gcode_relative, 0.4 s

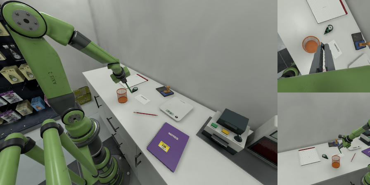R 351 111 1068, 47 42 -78, 88 -26 39, 8. Camera 55 -412 1402, 51 63 -59, 78 -63 0

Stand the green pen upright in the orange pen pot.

G91 G1 X-7.4 Y32.9 Z31.8 A13.3 B8.9 C2.2 S0.0
